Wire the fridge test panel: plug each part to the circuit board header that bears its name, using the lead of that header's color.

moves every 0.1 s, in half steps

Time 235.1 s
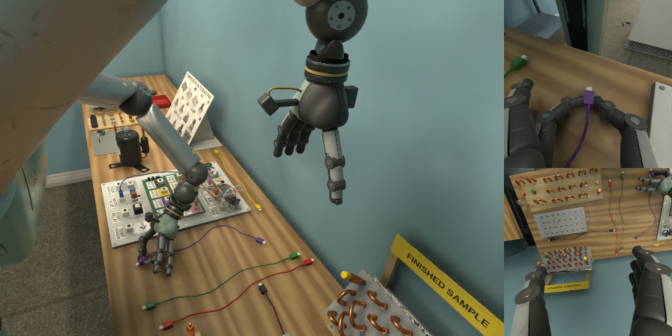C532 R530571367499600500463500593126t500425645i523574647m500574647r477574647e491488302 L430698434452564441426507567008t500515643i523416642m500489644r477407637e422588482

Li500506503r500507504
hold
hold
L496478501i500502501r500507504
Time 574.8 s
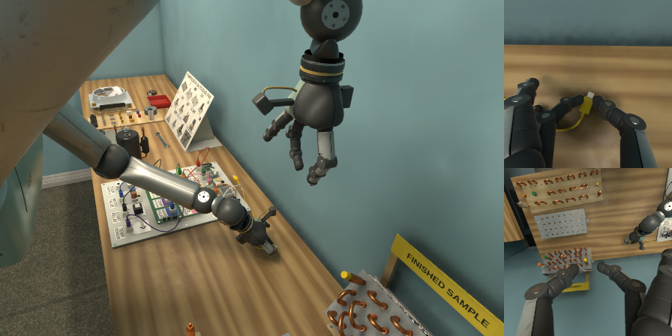C532 R528570366499600500463500593026t500477645i523603629m500521647r477603629e489488301 L528696446555579527539505408012t500516644i523421645m500486646r477421645e411623450

L509500445501482499500e538502467
L506504459500486500500
L504508470500490500500
L500508486
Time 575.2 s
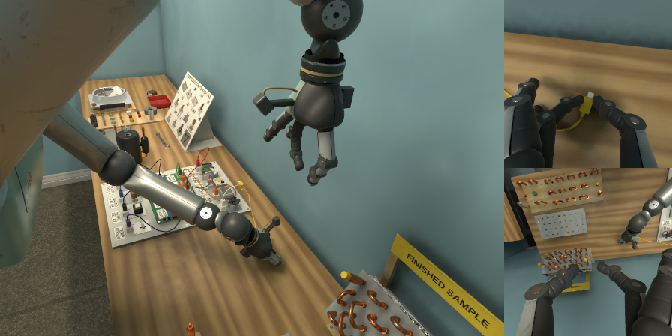C532 R528570366499600500463500593026t500477645i523603629m500521647r477603629e489488301 L530696438553578533548505412012t500516644i523421645m500486646r477419644e417624444

hold
hold
hold
hold
L497502500497500500500t500491497i500501500m500514494r500503501
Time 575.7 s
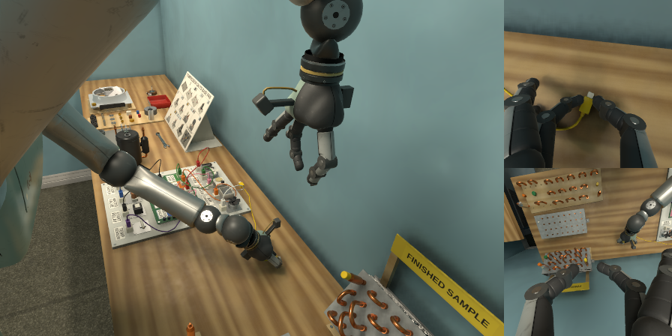C532 R528570366499600500463500593026t500477645i523603629m500521647r477603629e489488301 L530697436552578535549506413012t500516644i523421645m500486646r477418643e418624444

Lt500497499m500505498r500501500
Lt500501500i500499500m500499500r500499500
Li500499500r500500501
Lt500501500r500501501
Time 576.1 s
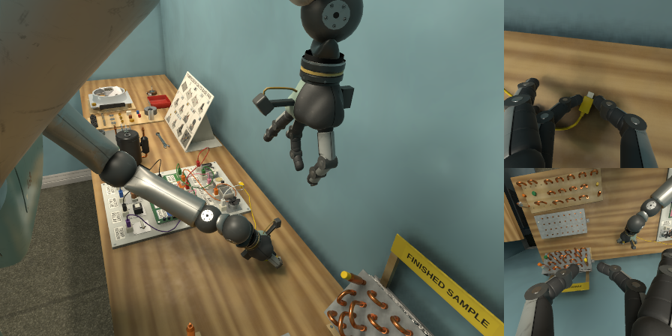C532 R528570366499600500463500593026t500477645i523603629m500521647r477603629e489488301 L530697436552579534549506413015t500518645i523420645m500484647r477416643e418624443

Lm500500499r500501500
Lt500503500m500498500r500502500
Lt500508500i500493496m500492500r500497498
L497502500t500508500i500487492m500491500r500490494
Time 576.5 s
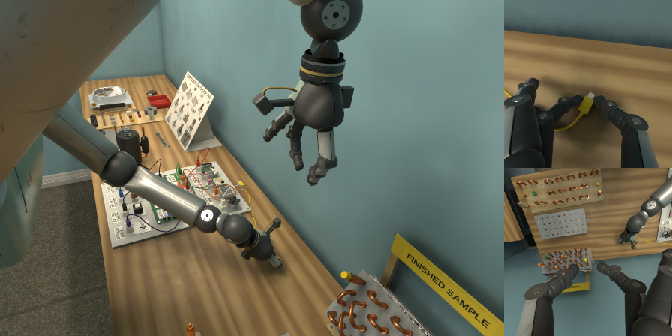C532 R528570366499600500463500593026t500477645i523603629m500521647r477603629e489488301 L530697436552579534549506413021t500520645i523420644m500482647r477416642e418624443

Li500483489m500494500r500487491
Lt500502500i500487491r500483487
Li500489492
Li500493494r500493495
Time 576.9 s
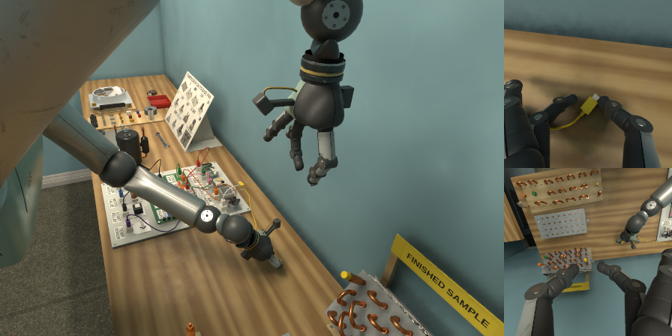C532 R528570366499600500463500593026t500477645i523603629m500521647r477603629e489488301 L530697436552579534549505413031t500525645i523403633m500476646r477399630e417624443

Li500495496r500499499
L497496500
L497482500500510497500
L496470501501520496500
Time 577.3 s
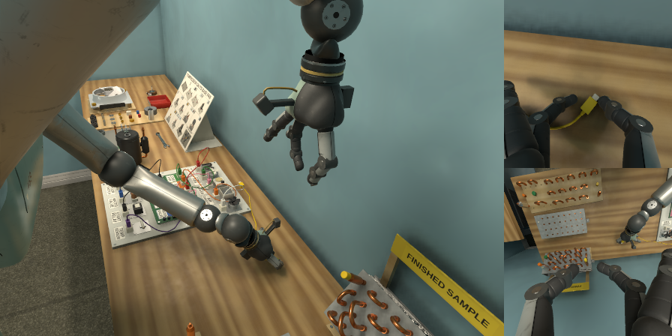C532 R528570366499600500463500593026t500477645i523603629m500521647r477603629e489488301 L530696436553578532546505412031t500525645i523397629m500476646r477401632e416624445

L496470504503532491500r500498498
L494476506503544489500e465488550
L494484506501550487500e467482554
L494486506500550489500r500498498e474478550
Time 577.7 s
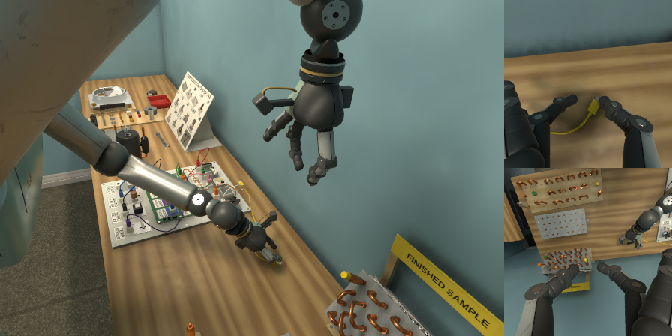C532 R528570366499600500463500593026t500477645i523603629m500521647r477603629e489488301 L529692437564574519524504403031t500525645i523397629m500476646r477402633e409621455

L494490503500548489500e482476544
L496490504501550487500r500495495
L494492503503550489500r500494495
L496492504501546490500
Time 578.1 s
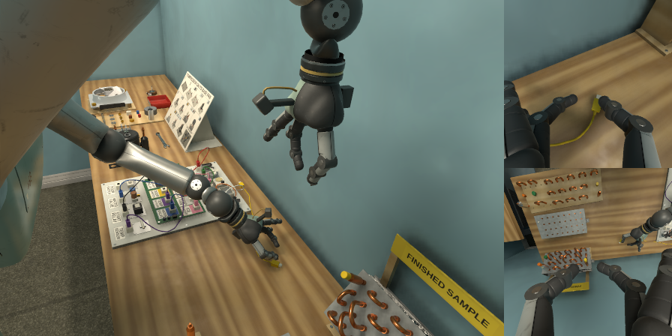C532 R528570367499600500463500593026t500477645i523603629m500521647r477603629e489488301 L529690438573568490483505402031t500525645i523397629m500476646r477402633e405616464

L496494504500536492500r500497497
L497496503500526494500r500498498
L497496500500516497500
L499496499500510497500
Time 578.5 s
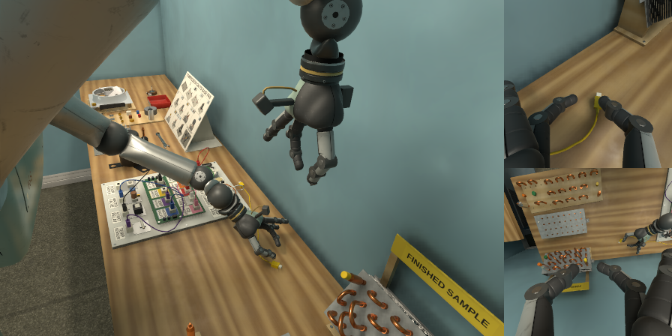C532 R528570367499600500463500593026t500477645i523603629m500521647r477603629e489488301 L528689438572565475463506407031t500525645i523397629m500476646r477398630e406613467

Lr500499499
hold
hold
L496514485
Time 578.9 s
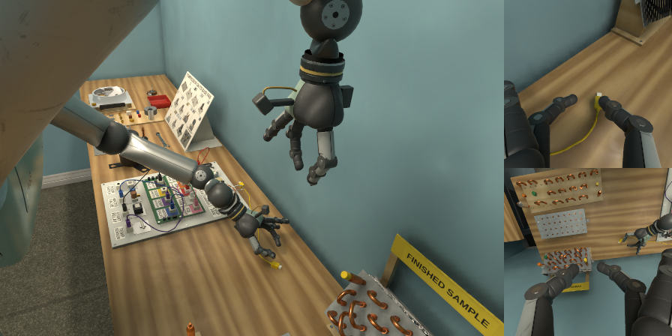C532 R528570367499600500463500593026t500477645i523603629m500521647r477603629e489488301 L528689438572564474461506408031t500525645i523397629m500476646r477398629e407613467

L494530472500502500500
L493536473
L497530486
L497526492
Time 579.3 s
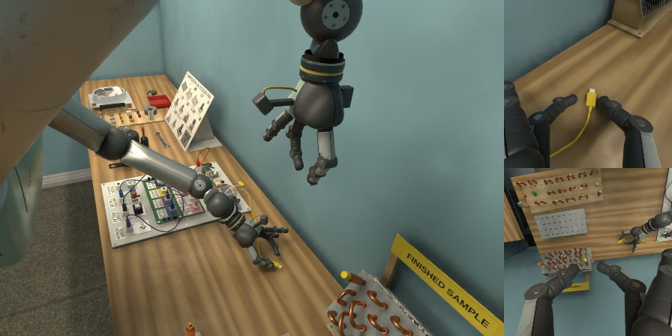C532 R528570367499600500463500593026t500477645i523603629m500521647r477603629e489488301 L528696434572564473460506408031t500525645i523397629m500476646r477397629e408616463

L499518499
L497508500
hold
hold
L499504499
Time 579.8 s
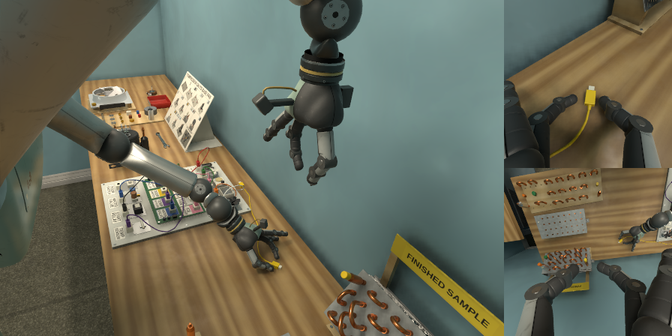C532 R528570367499600500463500593026t500477645i523603629m500521647r477603629e489488301 L528698434572564473460506408031t500525645i523397629m500476646r477397629e408616462

L499506499
hold
Lt500501500
hold
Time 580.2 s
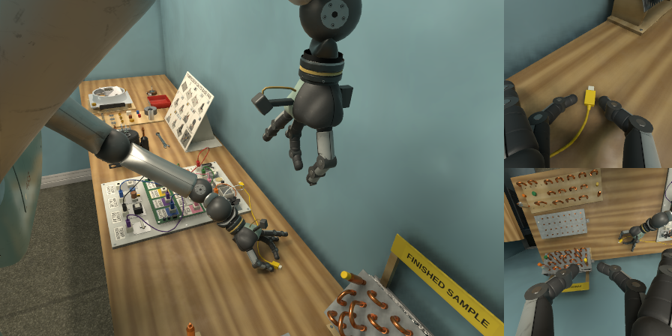C532 R528570366499600500463500593026t500477645i523603629m500521647r477603629e489488301 L528698433572564473460506408031t500525645i523397629m500476646r477397629e409617462

hold
Lt500500501m500501500
L497502500t500496501m500505500
Lt500492501m500508500
Lt500489500m500511500
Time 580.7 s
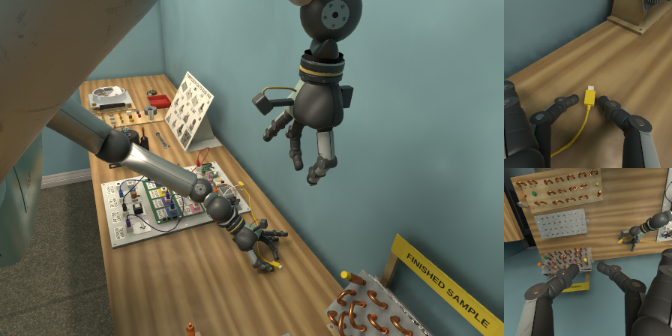C532 R528570366499600500463500593026t500477645i523603629m500521647r477603629e489488301 L528698433572564472460505409025t500523645i523397629m500480647r477397629e408617462

Lt500494498m500508497r500501501
Lt500479491i500503502m500529486r500505504
Lt500465479i500505505m500546465r500506505
Lt500457469i500506505m500552450r500506505
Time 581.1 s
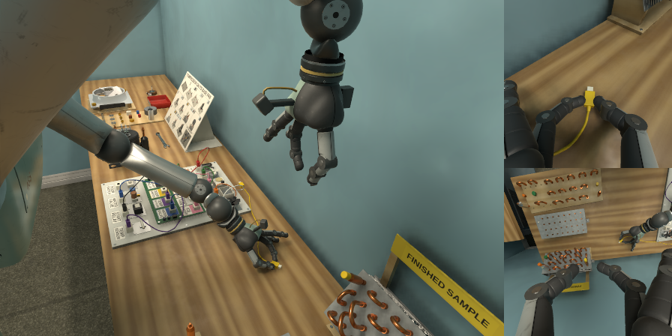C532 R528570366499600500463500593026t500477645i523603629m500521647r477603629e489488301 L528698433572564473460506409010t500517644i523399631m500489644r477400631e409617462

Li500506505m500551452r500506505
Lt500459471i500506505r500506505
Lt500460471i500507505r500506505
Li500507505r500506505
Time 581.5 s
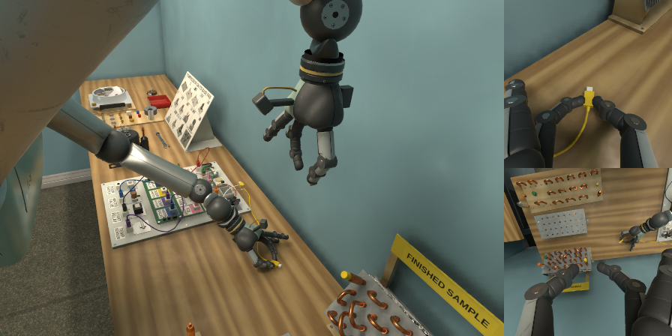C532 R528570367499600500463500593026t500477645i523603629m500521647r477603629e489488301 L528698434572564473460507408008t500515643i523406636m500489644r477403634e408617462

hold
Li500505503r500508506
L499498496
L500476494e503490511
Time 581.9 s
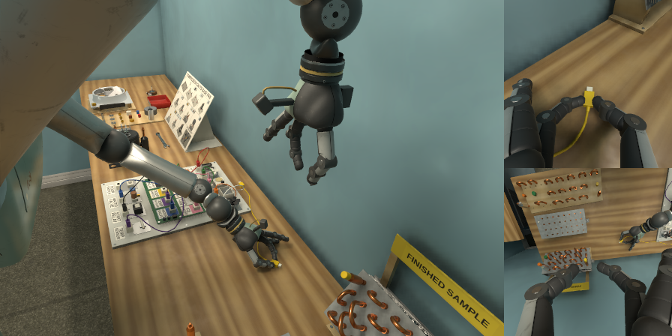C532 R528570367499600500463500593026t500477645i523603629m500521647r477603629e489488301 L528698434572564474460507408008t500515643i523414642m500489644r477406636e408617462

L504448490i500502501e500482523
L511420489t500462473i500503501m500550455
L515408484t500466478i500505502m500546463r500503502
L529408470500504500500t500470483i500507504m500541471r500505503
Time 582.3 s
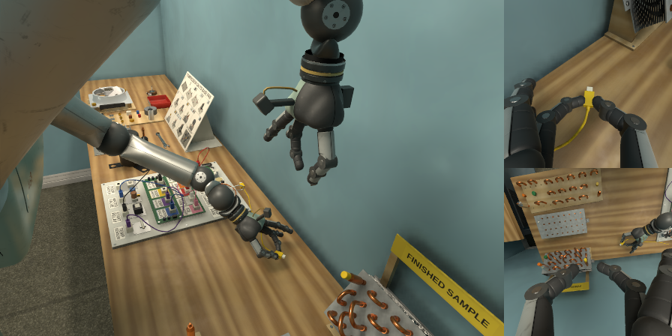C532 R528570367499600500463500593026t500477645i523603629m500521647r477603629e489488301 L530684432572564473460506408008t500515643i523418643m500489644r477411640e407613467

L546416455500508500500t500475488i500507503m500535479
L561436440500512500500t500480491m500528485r500502501e572482483
L565454430500516500500i500501500e584482470
L550464417500520500500i500501500e573486465
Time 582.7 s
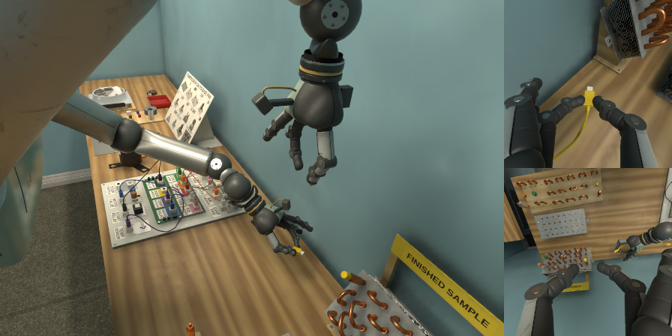C532 R528570367499600500463500593026t500477645i523603629m500521647r477603629e489488301 L540671422570564469454506411009t500516644i523424646m500488645r477416643e420609464

L526462408500522500500i500499499e558488469
L486462405500524500500
L458462412500526500500
L435464420500528500500
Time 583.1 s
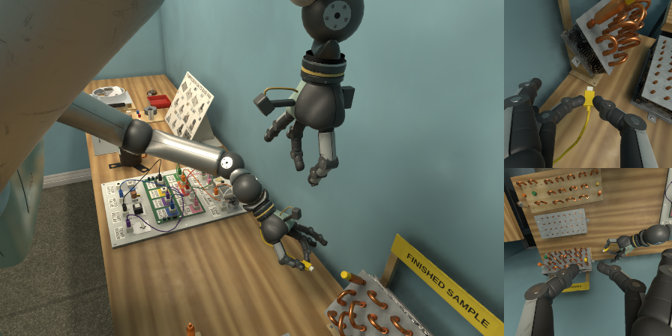C532 R528570366499600500463500593026t500477645i523603629m500521647r477603629e489488301 L542662400562564456438506422009t500516644i523424645m500488645r477415642e426608461

L424466429499528501500t500477489i500499500m500531482
L414472439499528501500e483494520
L409476448500530500500t500473486m500537476e479490524
L400478459500534500500t500469482m500542470e474490527
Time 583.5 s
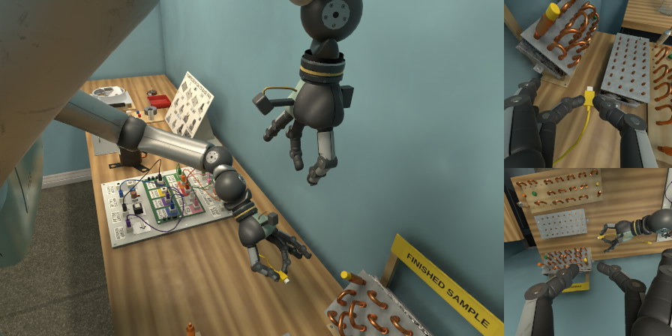C532 R528570366499600500463500593026t500477645i523603629m500521647r477603629e489488301 L524656386552565444423506436009t500515644i523423645m500489645r477415642e422607465

L396480469499534501500t500466478m500546463e471490530
L392484482499534501500t500463475m500549457e468486533
L391488489499534501500t500460470m500552450
L390490493499536501500t500460471
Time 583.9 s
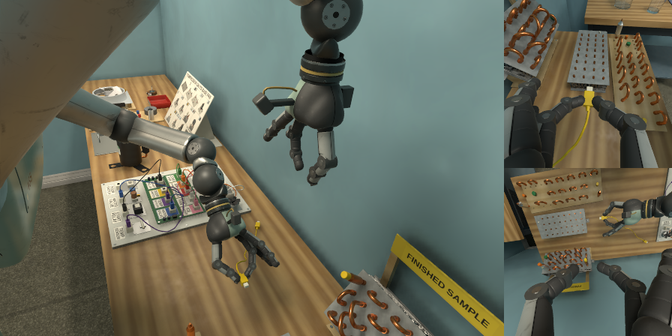C532 R528570366499600500463500593026t500477645i523603629m500521647r477603629e489488301 L501653381536564432410505457008t500514643i523423645m500488644r477415642e414605472

L391492497501536501500
L391492506504538501500t500461472
L394494517506538503500
L403496537514538503500
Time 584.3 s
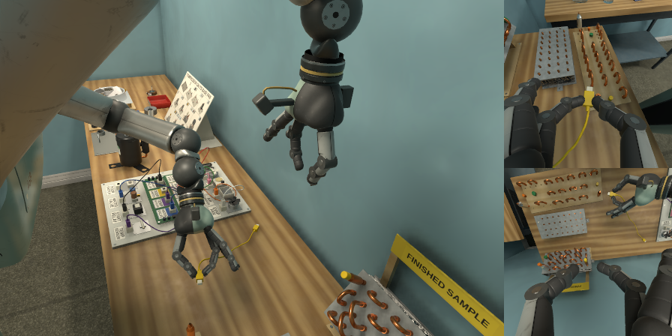C532 R528570367499600500463500593026t500477645i523603629m500521647r477603629e489488301 L480651382518566427402505480008t500514643i523423645m500488644r477415642e406600479

L415496556523536502500
L429500576528536500500
L443504587533538498500e513436532
L456504594537538497500e522420535
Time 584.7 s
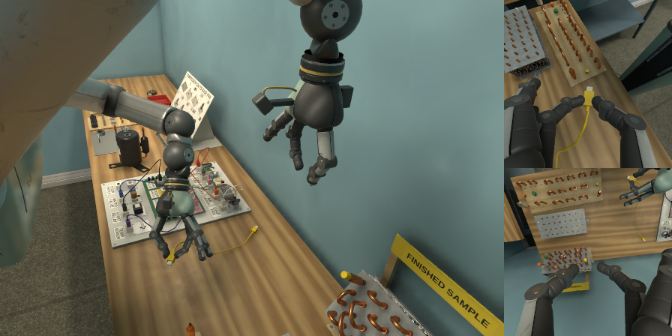C532 R528570367499600500463500593026t500477645i523603629m500521647r477603629e489488301 L461651398498579439401506511008t500514643i523423645m500488644r477415642e405589486

L465504600537536494500e522412532
L465506600538536490500e512414528
L465506600541536487500t500463474m500551453e496440521
L465504597541534484500e483462514
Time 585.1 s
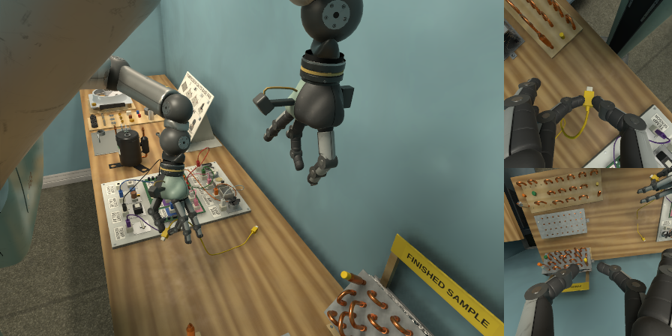C532 R528570367499600500463500593026t500477645i523603629m500521647r477603629e489488301 L454653420491593465408506539008t500514643i523423645m500488644r477415642e406572492

L460506598541534481500t500461472m500552450e466472515
L463506598539534477500e447476518
L462508597538532475500e431480517
L462508600536530471500t500463474m500551453e407476513
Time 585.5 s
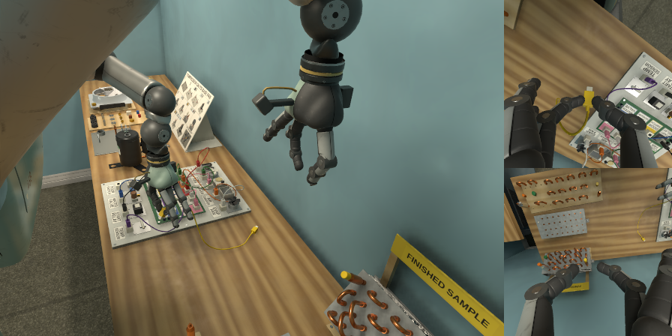C532 R528570367499600500463500593026t500477645i523603629m500521647r477603629e489488301 L446655443502600494422505562008t500514643i523423645m500488644r477415642e394567496

L462508597534530471500t500466478i500501500m500548460r500501500
L462508591529528470500t500470483i500505502m500543468r500503501
L463508590526526470500t500475487i500505502m500537476r500504502
L465506588525524471500t500473485i500502501m500540472r500505502
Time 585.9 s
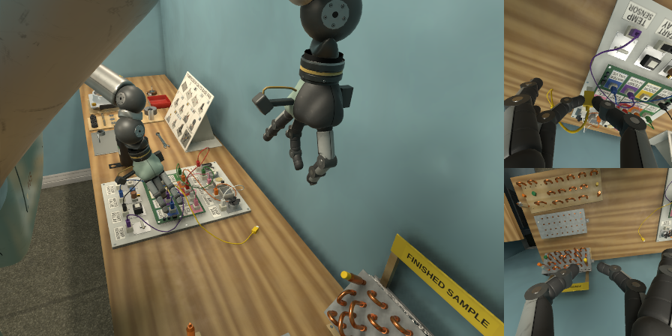C532 R528570367499600500463500593026t500477645i523603629m500521647r477603629e489488301 L439657464524596513437505578008t500515643i523426647m500488645r477418643e366558496

L469504587522522471500t500469481i500499499m500544466
L470504588519520471500t500465477i500497499m500548459
L470504597518520470500t500462474i500497499m500551453r500502501
L466506604517520471500t500461471m500552449e447462468
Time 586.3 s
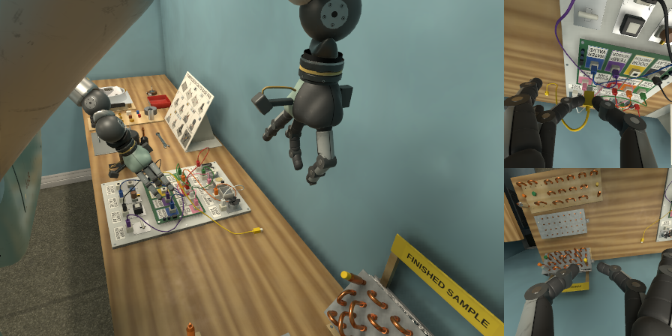C532 R528570367499600500463500593026t500477645i523603629m500521647r477603629e490488301 L431658484544587522451503587008t500515643i523424646m500488644r477422645e344544488

L466508604515518473500i500499499r500501500
L466518601511512477500t500462474m500551453r500501500
L466534592507506487500
L474552575503502494500t500467479i500501501m500548461r500501501
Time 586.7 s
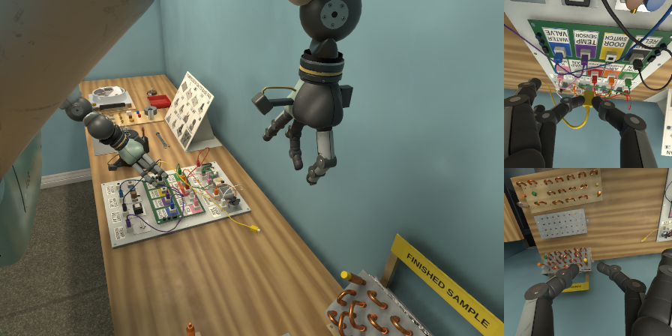C532 R528570367499600500463500593026t500477645i523603629m500521647r477603629e490488301 L424663506558578524459502591008t500514643i523423645m500488644r477423645e340542486

L484568551t500471484i500505502m500543469r500505502
L490566527t500476488i500506502m500537476r500506502
L493550513501498499500t500475487i500502501m500538475r500502501
L496528504i500499500
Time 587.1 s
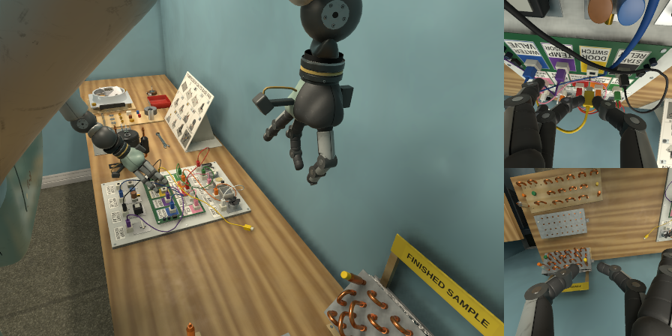C532 R528571367499600500463500593026t500477645i523603629m500521647r477603629e490488301 L421676515559577524460502591009t500515644i523428647m500488645r477428647e348551490

L497516500t500480490m500531482r500498499
L496508499t500481492i500498499m500529484r500498499
L499502499t500481491i500498499r500497499
Li500497499r500497499
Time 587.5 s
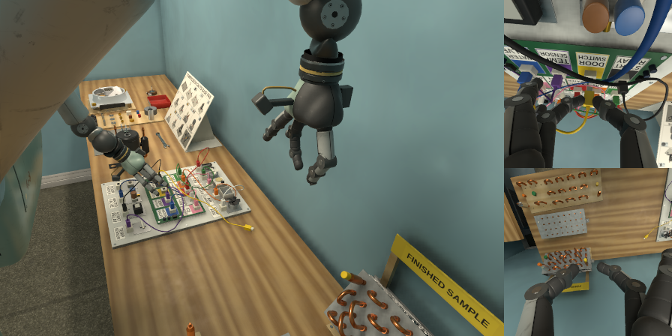C532 R528570367499600500463500593026t500477645i523603629m500521647r477603629e489488301 L421679515559576525459502591009t500515644i523425646m500488645r477425646e350553491

hold
hold
hold
hold
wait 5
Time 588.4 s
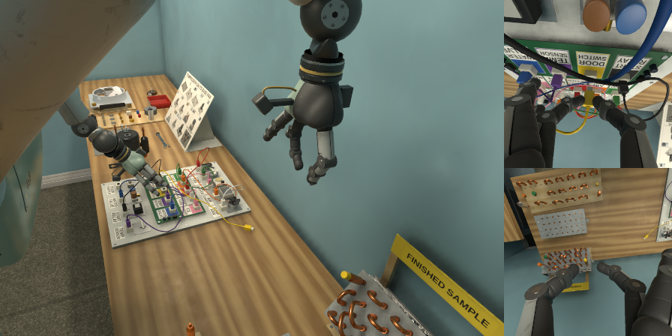C532 R528570367499600500463500593026t500477645i523603629m500521647r477603629e489488301 L421679515559577525459502591009t500515644i523423645m500488645r477423646e350553491

L499506499494502509500
L500516500489502517500
L504518501485502521500t500478489m500532480r500499499
L509516503486502520500t500480491m500529483
